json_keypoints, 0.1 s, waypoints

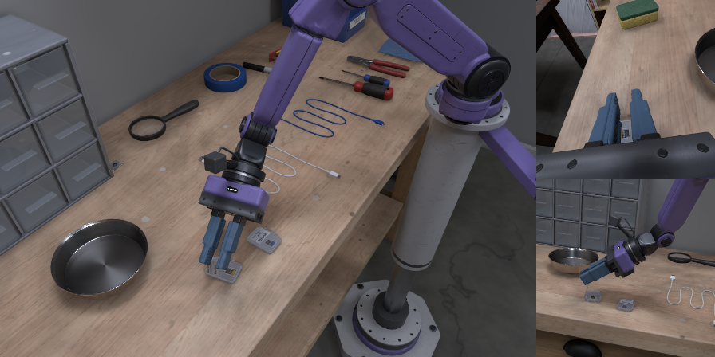R 554 279 57, 43 71 -56, 86 -52 0, 18. Camera 540 687 605, -12 -72 -69, -99 17 0
{"arm": {"points": [502.7, 193.7, 124.4, 537.9, 288.6, 57.4, 570.0, 269.2, 57.2]}}

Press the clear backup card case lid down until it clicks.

{"arm": {"points": [499.5, 187.8, 126.9, 529.4, 274.8, 47.7, 561.5, 255.4, 47.3]}}
